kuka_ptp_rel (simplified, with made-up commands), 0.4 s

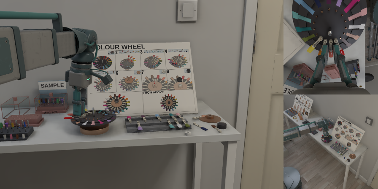R joints 20 91 106 80 8 -92 90, 667 -190 65, 4 13 -99, -94 33 0, 13. Torso joints 585. Base. Camera -156 -327 323, 96 -9 -25, -9 -100 -1

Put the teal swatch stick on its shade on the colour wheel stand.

PTP_REL {A1 2.32, A2 3.14, A3 9.6, A4 9.8, A5 -0.60, A6 -4.31, A7 -11.69}
